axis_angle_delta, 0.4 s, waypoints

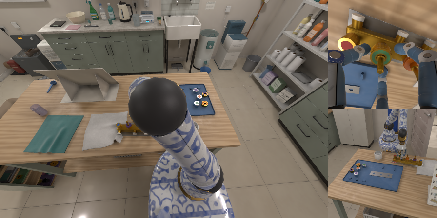R 363 202 953, 0 0 -100, 26 97 0, 49, tips 0 -32 146, 28 16 146, -28 16 147. Base. Head -4 54. Camera 13 146 1587, 59 -4 -81, -7 -100 0

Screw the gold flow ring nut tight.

position: 0.0 -0.1 -0.7; rotation: 0.00 0.00 1.00 27.6; gripper: 4.8; thumb: 0.0 0.0 0.0; index: 0.0 -0.1 0.0; middle: 0.0 0.0 -0.1
base: 0.0 0.0 0.0
